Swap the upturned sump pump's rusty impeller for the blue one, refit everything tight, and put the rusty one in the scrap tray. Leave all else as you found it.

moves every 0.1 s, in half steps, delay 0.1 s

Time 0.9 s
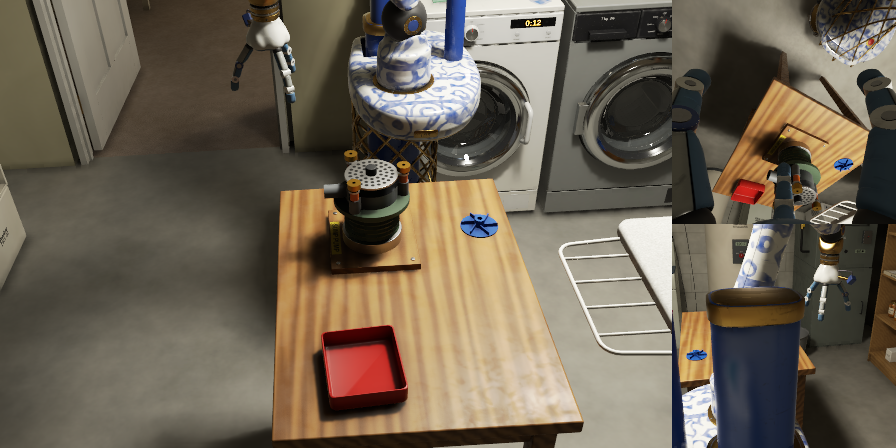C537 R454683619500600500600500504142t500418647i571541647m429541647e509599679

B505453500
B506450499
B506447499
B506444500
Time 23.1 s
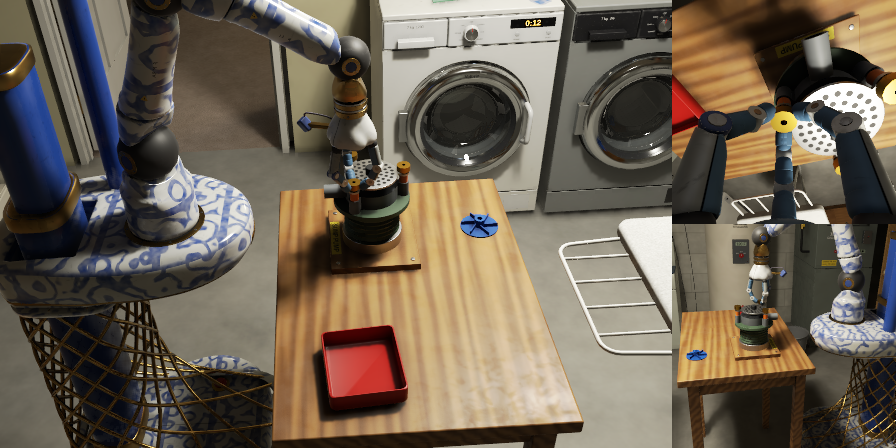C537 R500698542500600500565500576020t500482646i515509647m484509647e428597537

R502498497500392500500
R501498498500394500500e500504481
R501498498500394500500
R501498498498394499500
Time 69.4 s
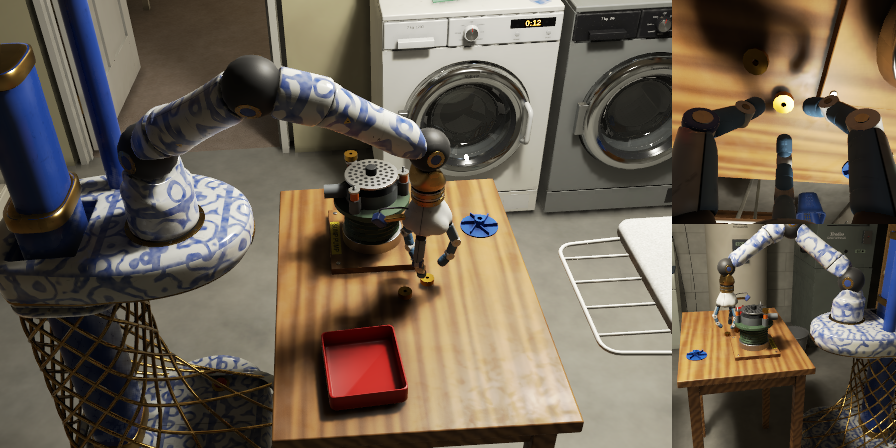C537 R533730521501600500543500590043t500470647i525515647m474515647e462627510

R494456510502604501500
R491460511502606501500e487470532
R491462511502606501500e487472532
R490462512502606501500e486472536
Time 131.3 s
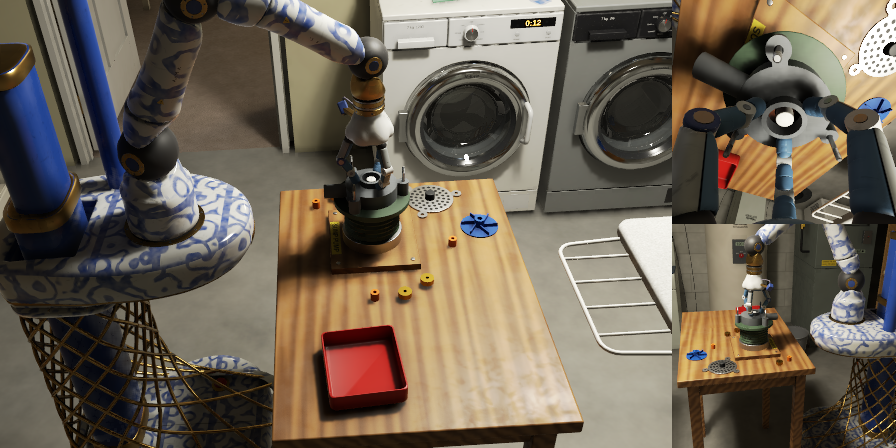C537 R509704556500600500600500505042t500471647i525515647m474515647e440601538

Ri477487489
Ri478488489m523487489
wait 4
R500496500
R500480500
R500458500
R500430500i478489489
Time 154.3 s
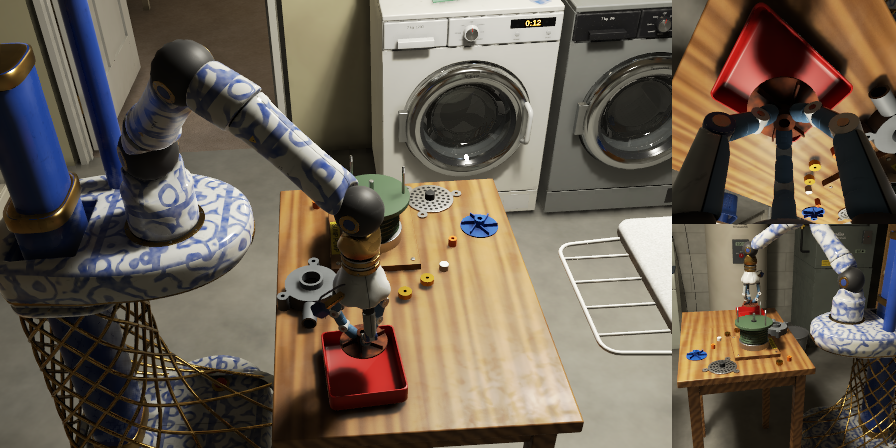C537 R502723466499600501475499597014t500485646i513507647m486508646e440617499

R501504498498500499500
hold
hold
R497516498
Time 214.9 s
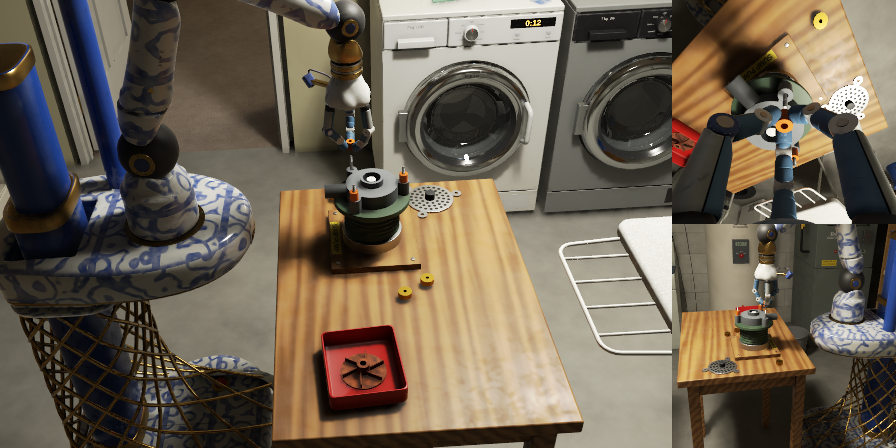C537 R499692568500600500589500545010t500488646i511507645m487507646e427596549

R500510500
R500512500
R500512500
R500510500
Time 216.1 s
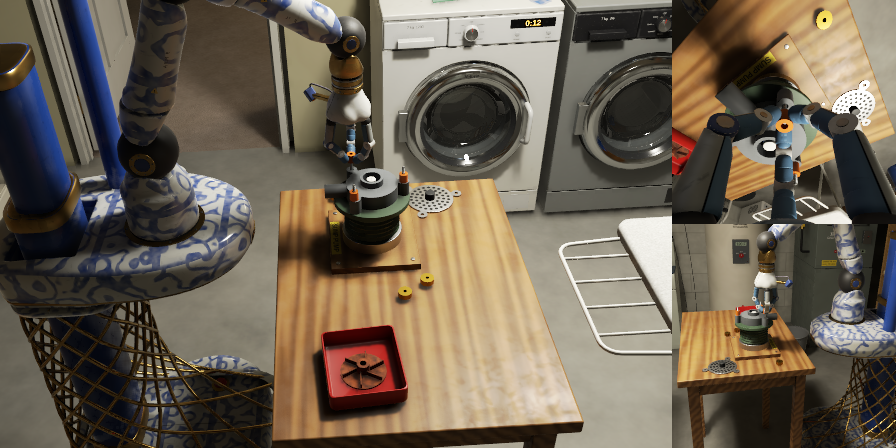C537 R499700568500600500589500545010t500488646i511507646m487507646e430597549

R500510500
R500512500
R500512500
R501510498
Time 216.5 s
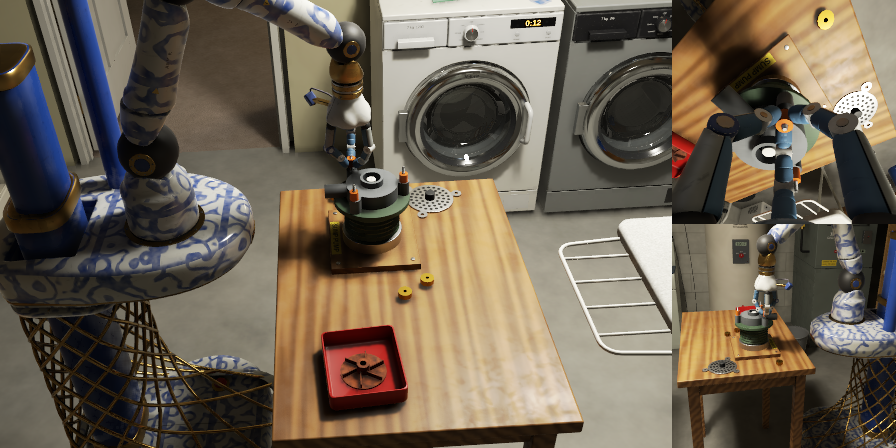C537 R499702569500600500589500545010t500488646i511507646m487507646e431598549

R501510498
R498510499
R500510500
R500510500
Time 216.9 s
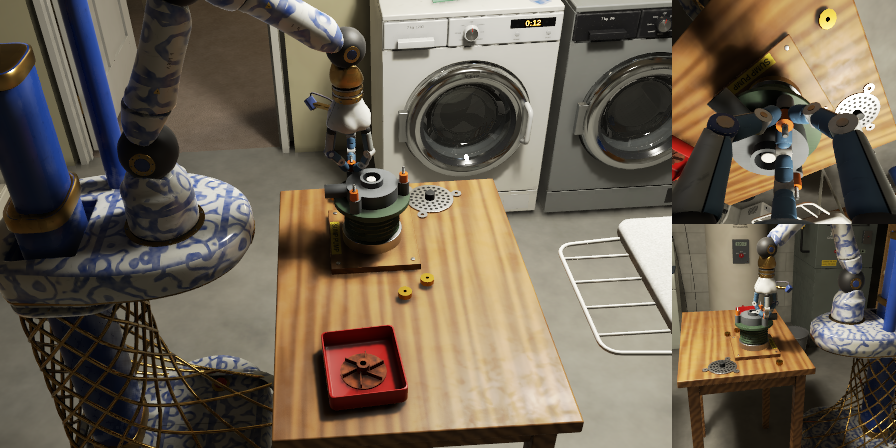C537 R499704568500600500589500545010t500488646i512507646m488507646e433598549

R500500500
R500498500
hold
hold
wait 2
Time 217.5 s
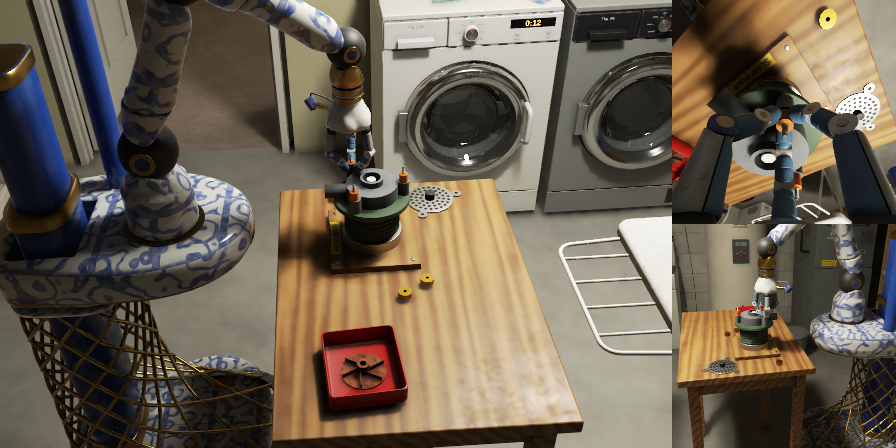C537 R499704568500600500589500545010t500488646i512507646m488507646e433598549

Rt500509495i488495494m514492492
R500498500t500503499i496498499m504498498
Rt500499500i501500500m499500500
Rt500499500i501500500m499501500
Rt500498499i502501499m499501499
R500496500t500498499i502501499m499501499
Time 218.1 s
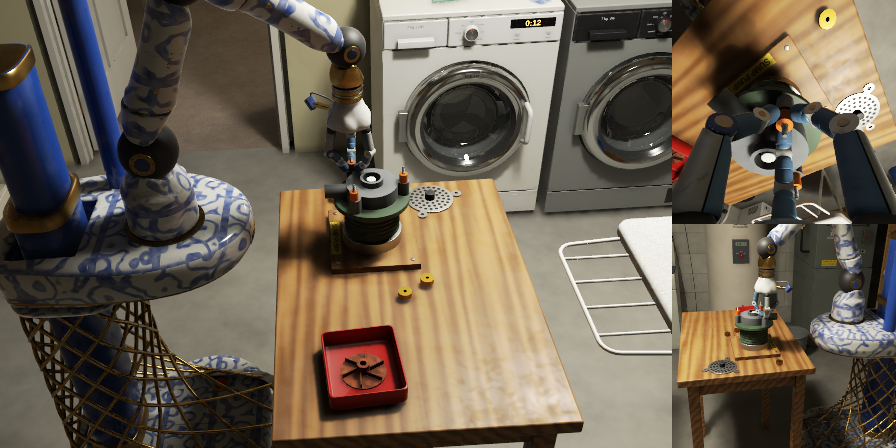C537 R499704568500600500589500545014t500486646i513508646m486508647e433598549

R500482500t500493500i506503500m495503500
R500466500t500488501i510506501m490505501
R505444503500498500500t500489501m492505501
R516434508500496500500
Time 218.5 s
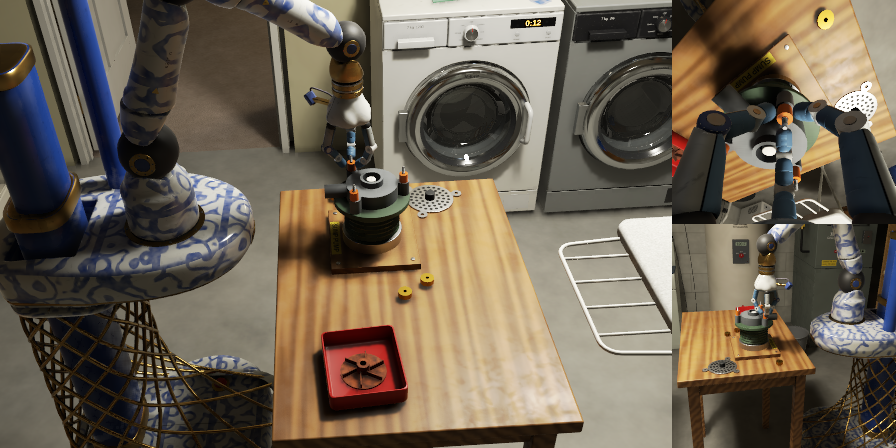C537 R499700568500600500589500545026t500480646i518510646m481511646e431597549

R543466522500492500500
R566510537500486500500
R575542543500482500500
R570556539500480500500
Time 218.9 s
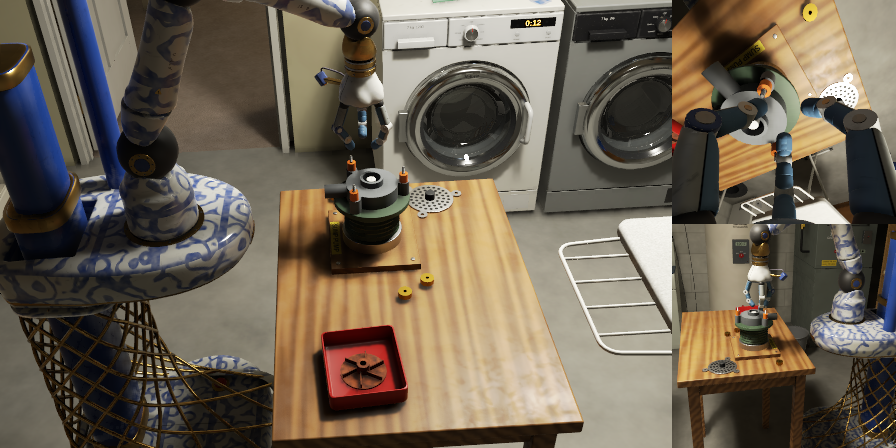C537 R508693573500600500586500551038t500473647i524514647m476514647e436599550

R565564536501478498500
R563570535501478498500
R561572534501478498500
R560572533501480498500
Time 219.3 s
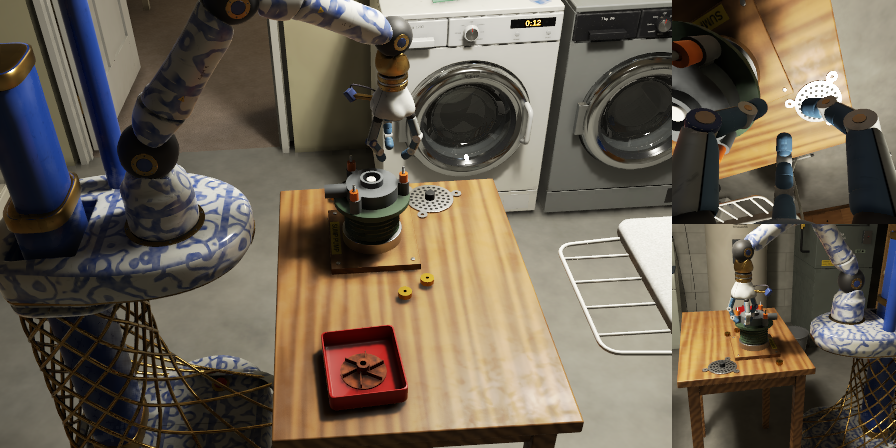C537 R523707581499600499577501564039t500473647i524514647m476514647e455610553

R558574532501480498500
R556572531501480498500
R549564527501486498500
R540554523502492497500
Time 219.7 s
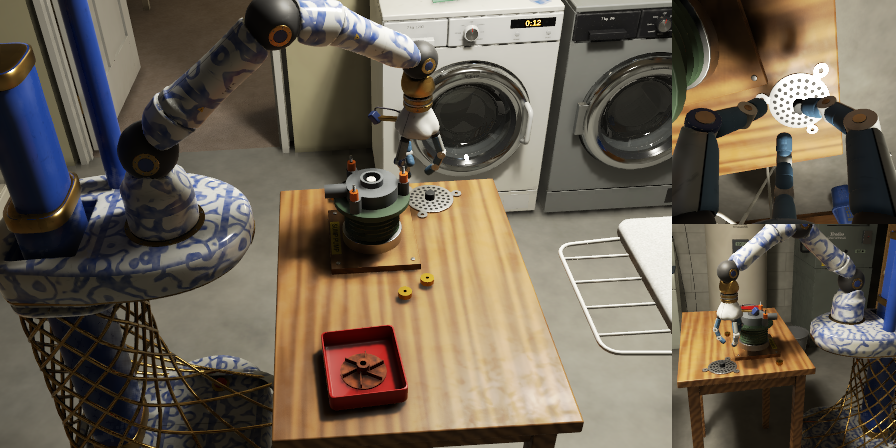C537 R536723588499600499566501575039t500473647i524514647m476514647e469624557

R528540515502496497500
R518526509
R508514505
R503504502
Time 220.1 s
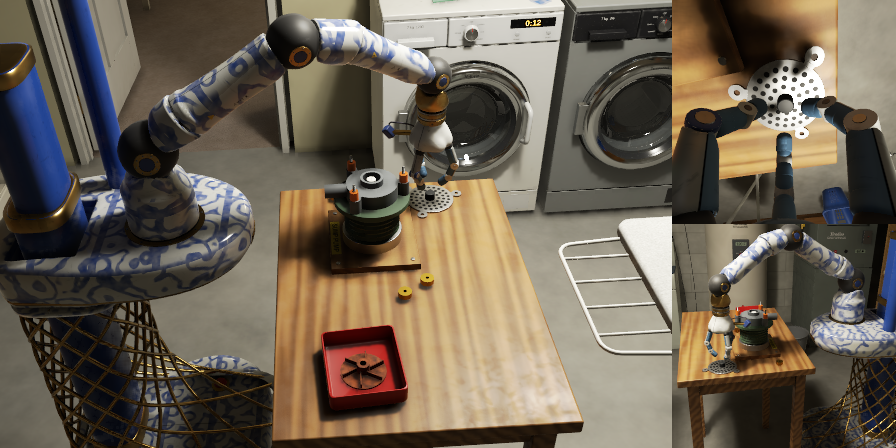C537 R542732591499600500563500577039t500473647i524514647m476514647e476634560

hold
hold
R500510500t500505500i496497500m505497500
R500522500
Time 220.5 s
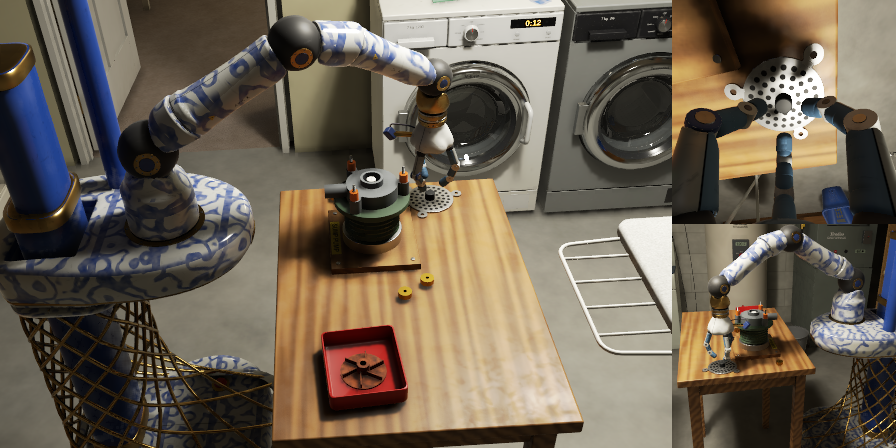C537 R543733592500600500563500577039t500473647i524514647m476514647e476634560

R501530498t500505500i496497500
R500530500t500505500i495497500m505497500
R500522500t500505500i495498500m505497500
R498514499t500505500i495498500m505497500
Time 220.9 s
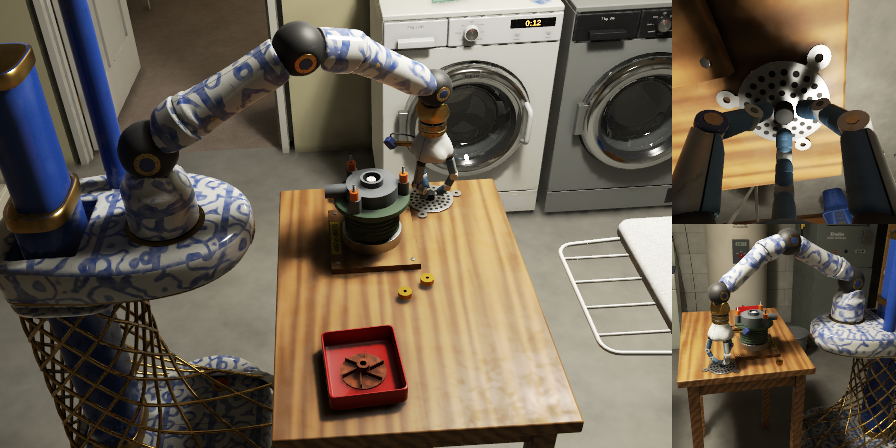C537 R543739592500600500563500577025t500480647i519510647m482511647e478637561

R498506499t500505500i495497500m505497500
R500502500t500505500i495497500m501499500
Rt500502499i497498498m504497498
Rt500507496i490494494m511493494
Rt500513493i483490489m518489489
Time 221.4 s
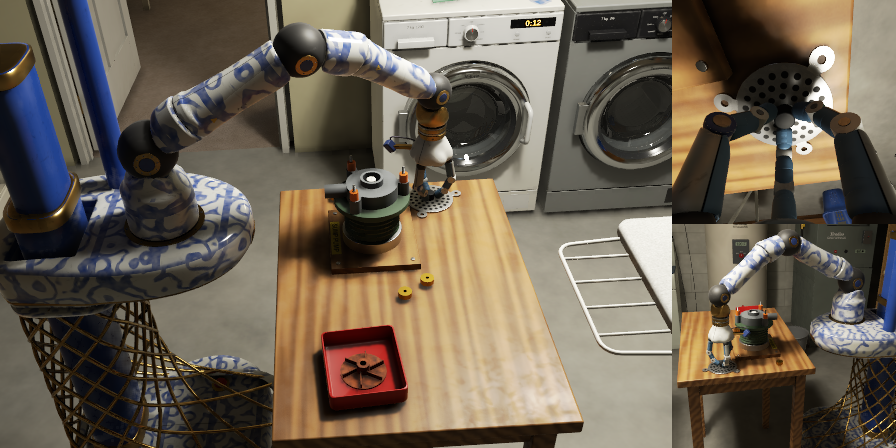C537 R543740591500600500563500577018t500484647i515509648m485509647e478638561

Rt500510495i486492493m515492492
Ri487493493
Rm514493492
hold
R500496500
R500482500
R498460499
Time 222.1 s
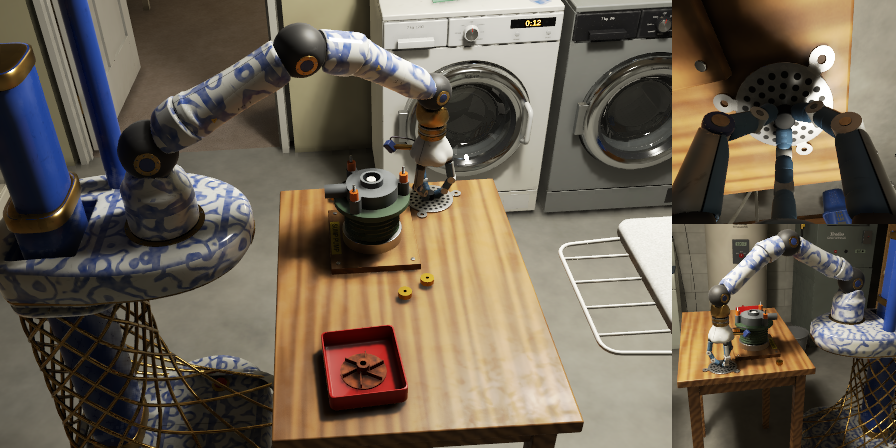C537 R543740592500600500563500577016t500484646i514508646m486508646e478638561

R497434498
R494414494500502500500
R489404488499506502500t500511494i485492491m515491491
R485402483499510502500t500513494i483491490m517490490
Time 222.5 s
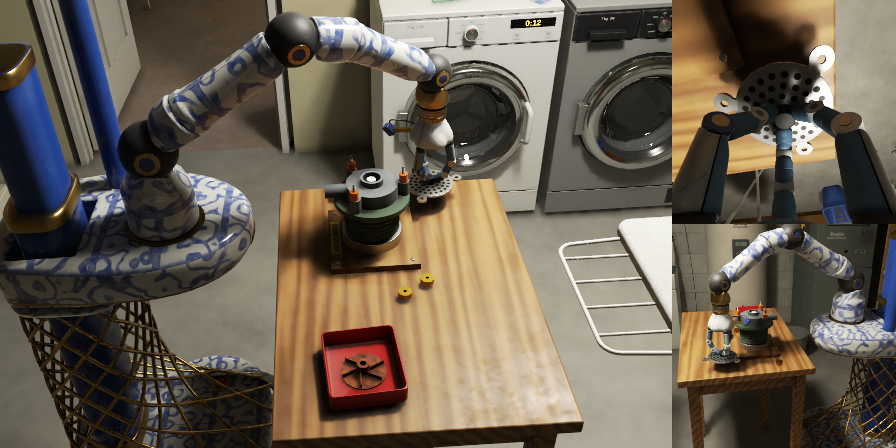C537 R542727591501600501564499577016t500484646i515508646m486508646e474631559

R479402477500510500500t500514493i481490489m519489489
R471408467500510500500
R461416457499510502500
R452426448499510502500
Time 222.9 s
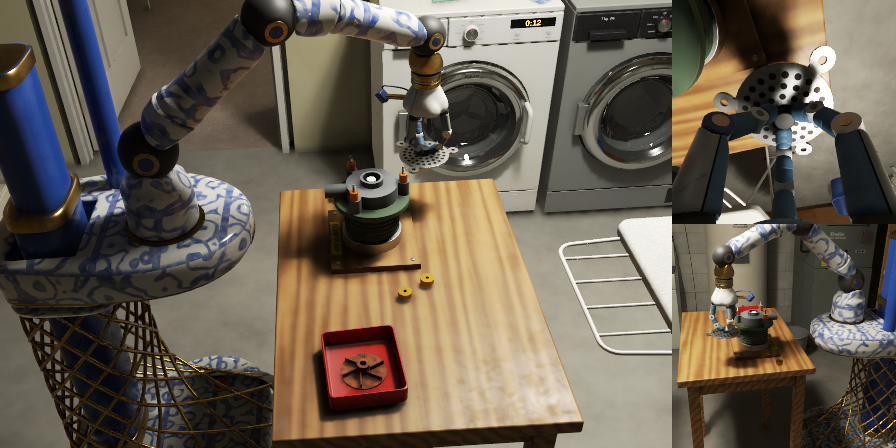C537 R538706586501600501569499572015t500485646i514508646m486508646e465619556

R445440441499510502500
R438456433499510502500
R436474426499510502500
R432486424499510502500
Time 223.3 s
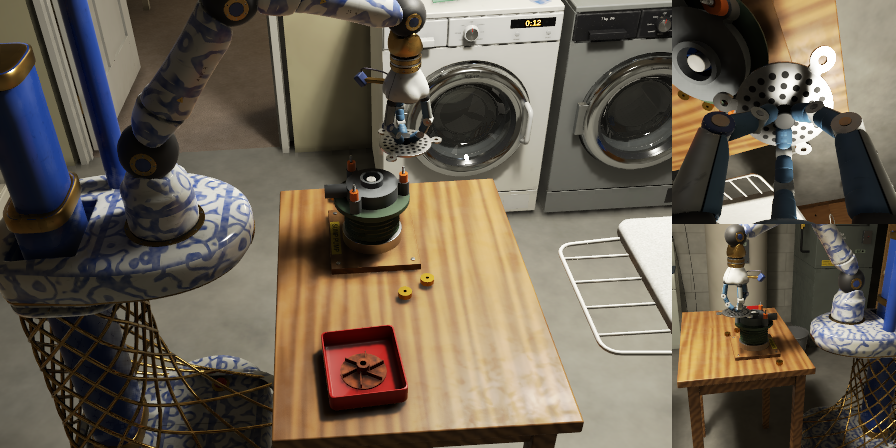C537 R526692574501600500575499566015t500485646i514508646m486508646e450607550

R438498433499506502500
R450506445499504502500
R465510459
R477508473
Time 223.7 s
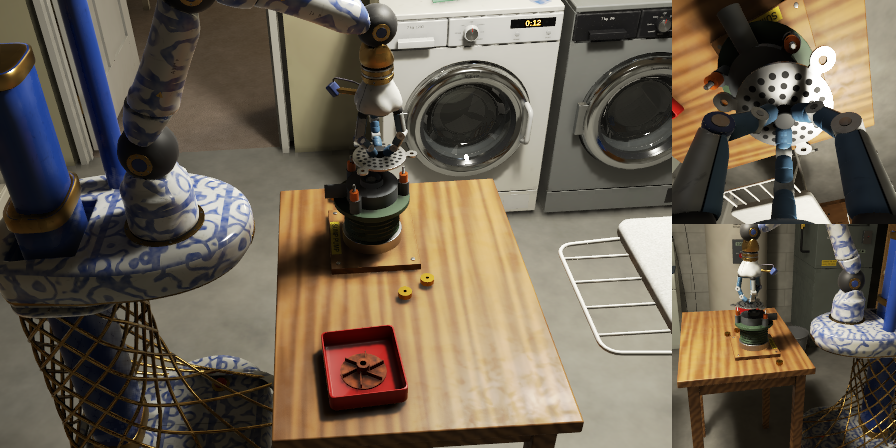C537 R512691559501600500578499562015t500485646i514508646m486508646e437600546

R489504488
R496500495
hold
hold
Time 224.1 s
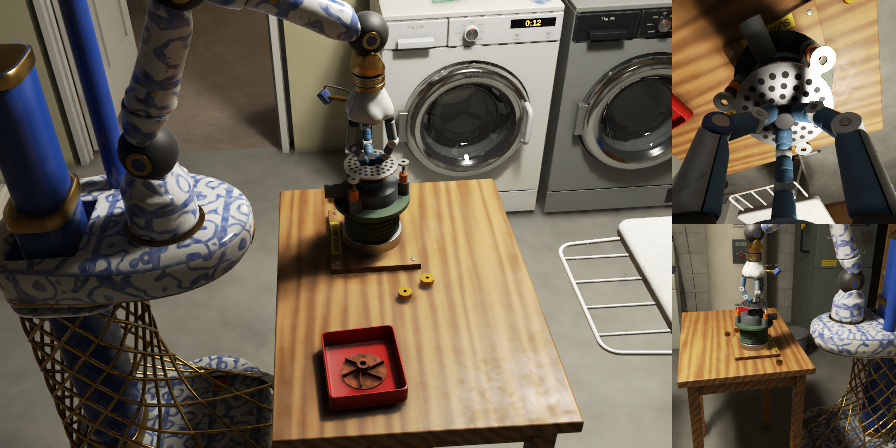C537 R509692556500600500578500562015t500485646i514508646m486508646e434599545

hold
R500502500
R500504500
R500504500
R500504500500498500500
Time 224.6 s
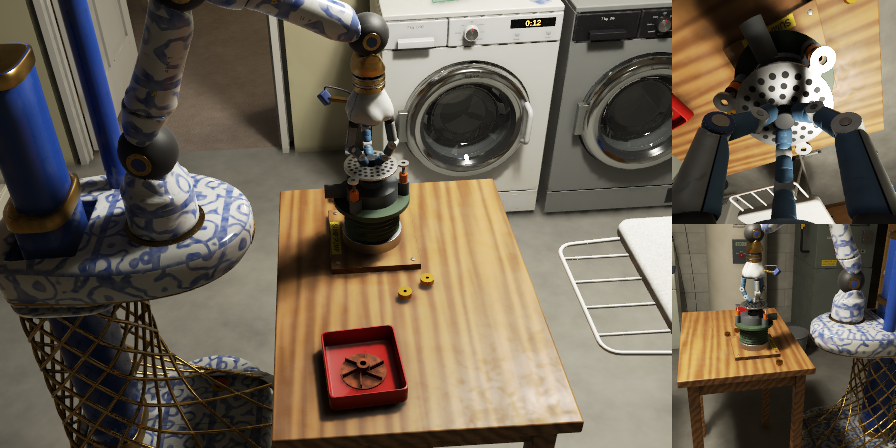C537 R509693556500600500578500562015t500485646i514508646m486508646e434599545

R500506500
R501510498
R501510498
R500510500
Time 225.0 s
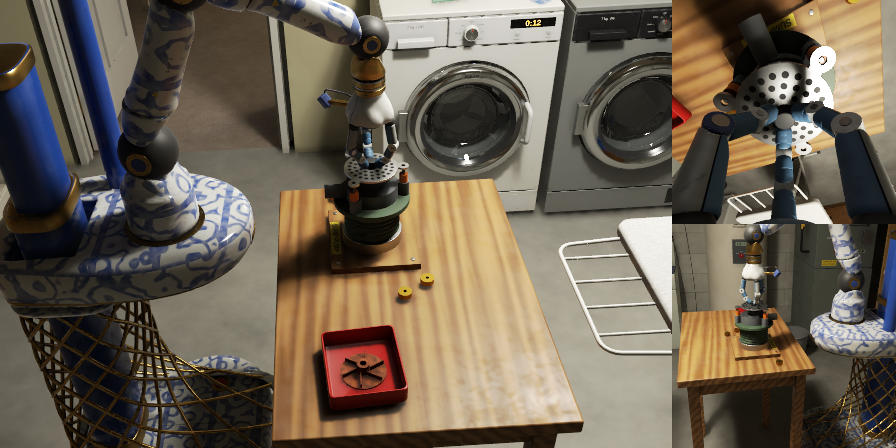C537 R509695556500600500578500563015t500485646i514508646m486508646e435599545

R500510500
R500510500m519491488
R500510500
R500510500
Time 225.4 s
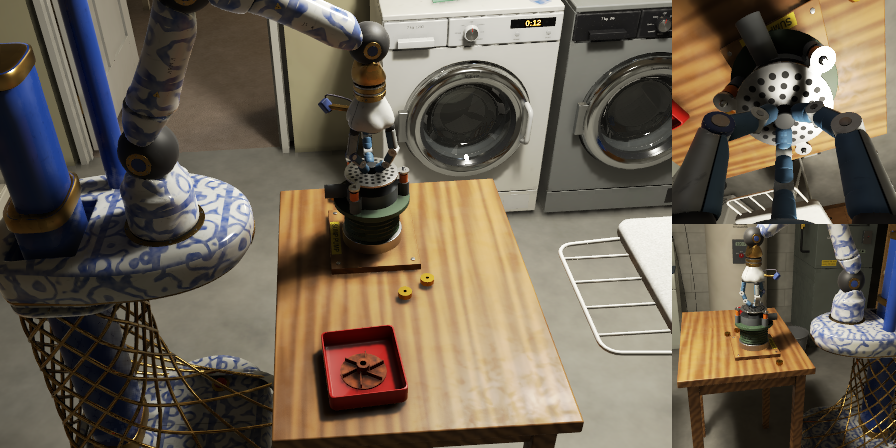C537 R509697556500600500578500563015t500485646i514508646m486508646e436599545

R500510500
R500498500
R500498500
hold
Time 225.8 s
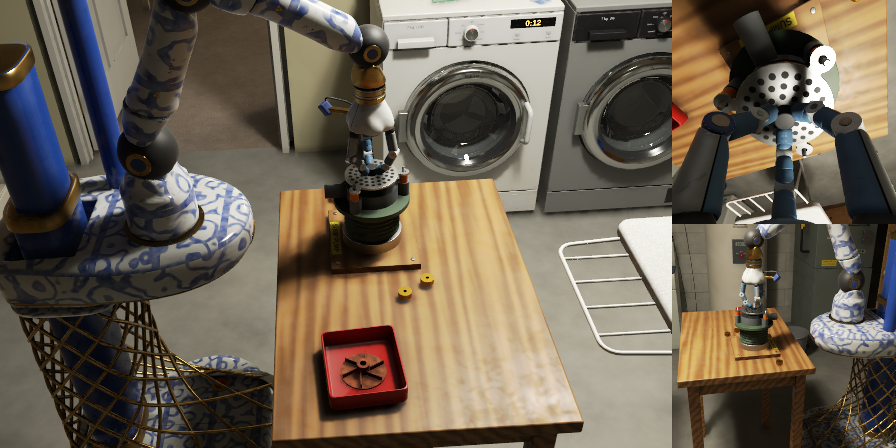C537 R509698556500600500578500563015t500485646i514508646m487508646e437599545

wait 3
R500498500t500512494i484492491m516492491
Rt500505498i493496497m507496497
Rt500499500i501500500m499500500
Rt500499500i501500500
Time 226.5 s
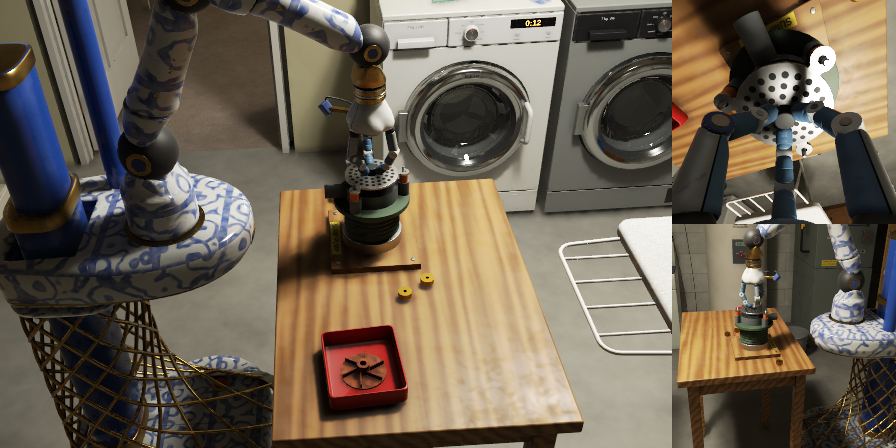C537 R509698556500600500578500563016t500484646i515508646m486508647e437600545

Rt500498500i501501500m499501500
R500496500t500498500i501501500m499501500
R498482499t500496500i504502500m496503500
R500468496t500490500i509505500m491505500
R509466470500490500500t500490500i509505500m491505500
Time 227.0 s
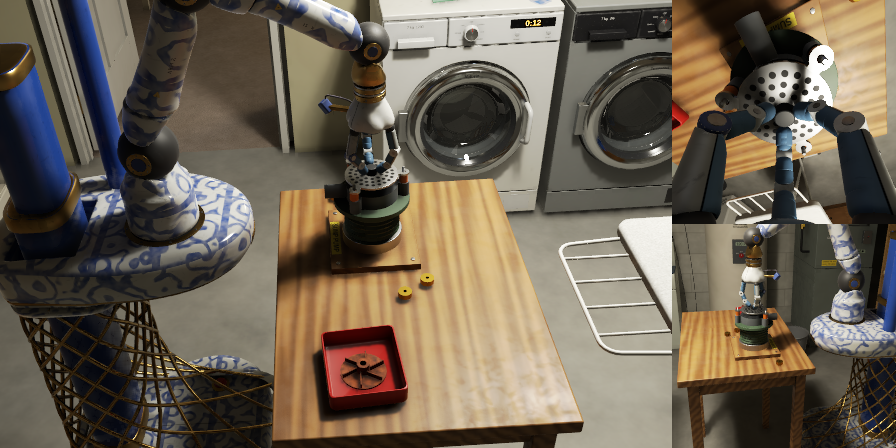C537 R509696556500600500578500563022t500481646i517510647m484510647e436599545

R520472439500476500500t500492500m493504500
R527500416500450500500
R530528403500426500500
R532550402498416499500
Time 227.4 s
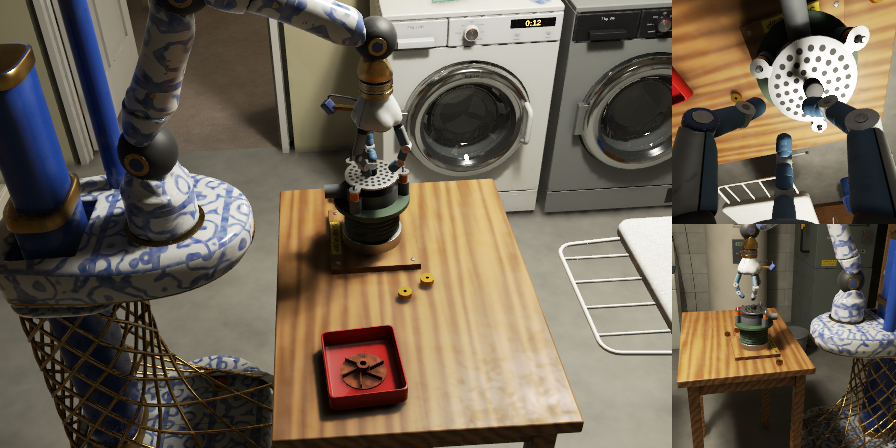C537 R513692544500600500563500577042t500471646i525514647m475515647e437600541

R530564408498412499500
R527576420498410499500
R523586430498412499500
R519590441498416499500
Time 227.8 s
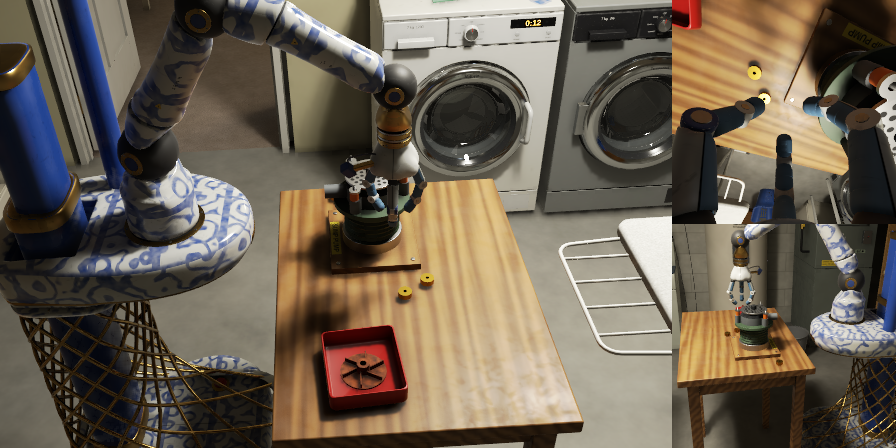C537 R519706523499600500502500600043t500470646i526515647m474515647e447606530

R516592456499424497500
R510584473499444497500
R504570486499466497500
R503550495498482499500
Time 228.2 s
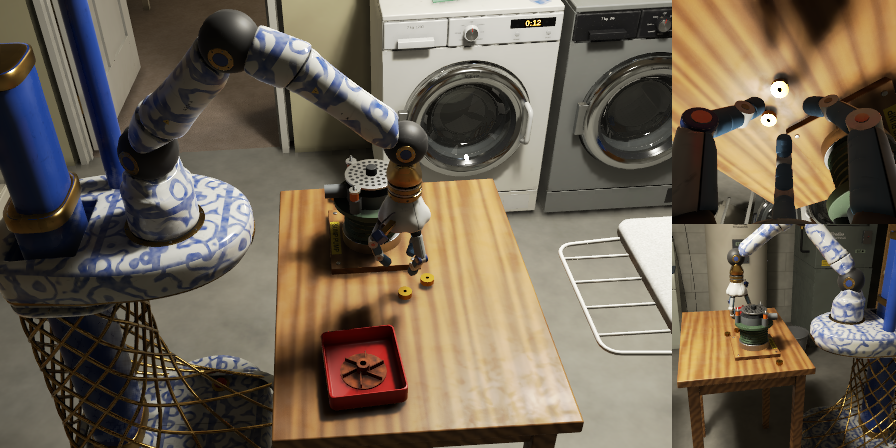C537 R522725513499600500450499586043t500470646i526515647m474515647e455616519

R501532498
R500516500
R499504502501500498500
hold
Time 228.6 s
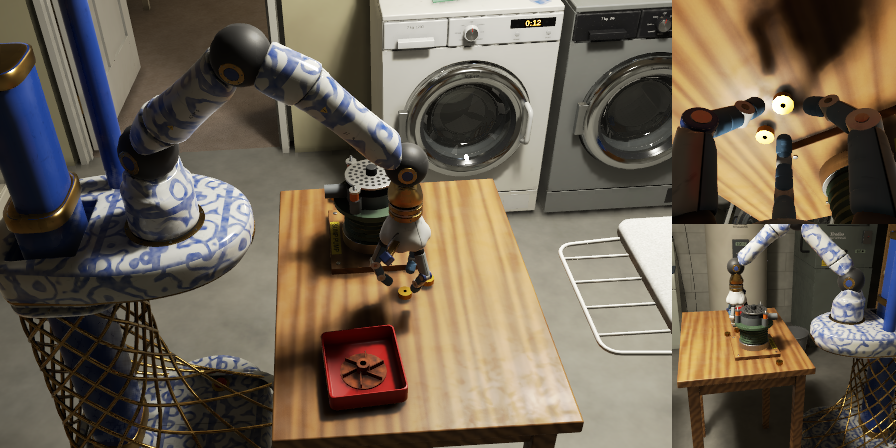C537 R522733512500600500443500582043t500470646i526515647m474515647e459619517

R500500500
R500502500t500502500i497499500m503498500
R501510498t500505500i495498500m504497500
R502522497m504497500
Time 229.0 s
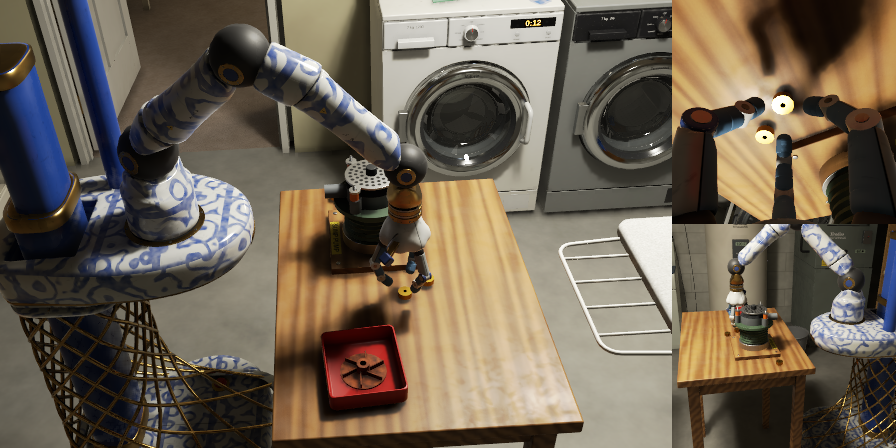C537 R522733512500600500443500582043t500471646i526515647m475515647e459619517

R501528498t500505500i495497500m505497500
R500530500t500504500i496497500m505498500
R498524499t500504500i496497500m505498500
R499514497t500504500i495497500m505497500
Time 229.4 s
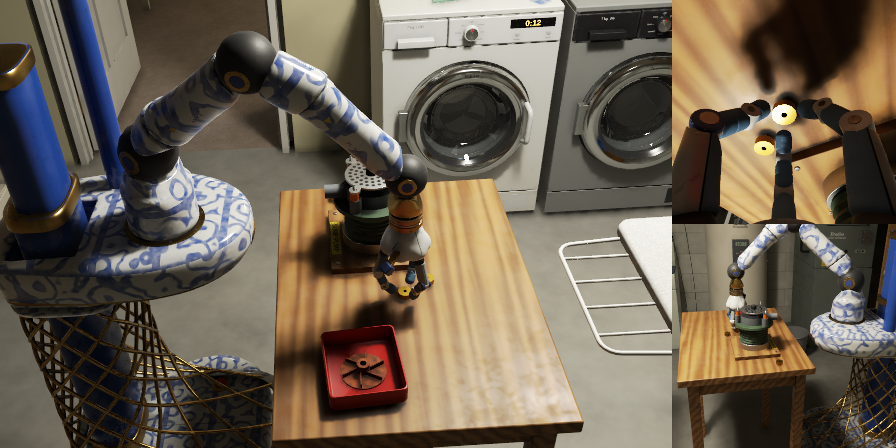C537 R523739512500600500443500582030t500477646i520512647m480511647e461623516

R500506500t500504500i495497500m505497500
Rt500504500i495497500m502498500
Rt500503499i495497498m505497498
R500502500t500508496i488494493m512493493
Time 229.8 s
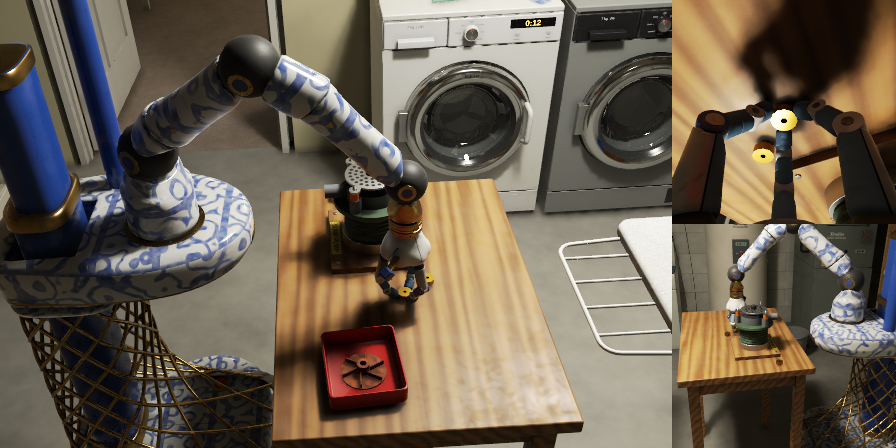C537 R523741512500600500443500582023t500480647i517509648m483510648e462623516

Rt500514493i482490489m519490489
Rt500515492i481489488m520489488
Rt500514493m519490489
hold
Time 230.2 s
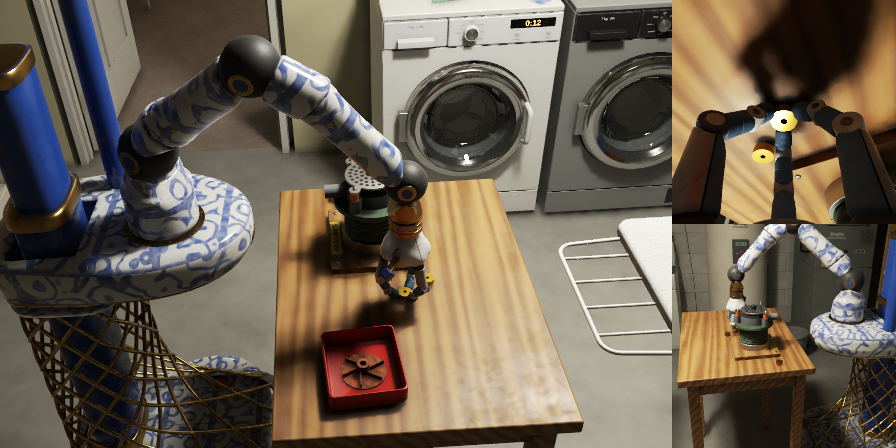C537 R523741512500600500443500582020t500481646i515509646m484508646e462624516

hold
R500496500
R498482503500498500500
R496466507500492500500
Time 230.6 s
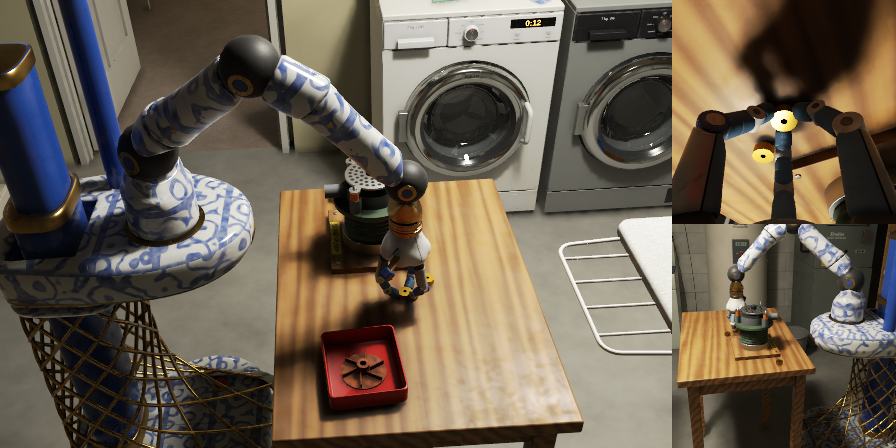C537 R523741512500600500442500582020t500482646i515509646m484508646e462623516

R488446516498468499500
R478432527497440501500
R473426535499416502500
R472426537501404503500
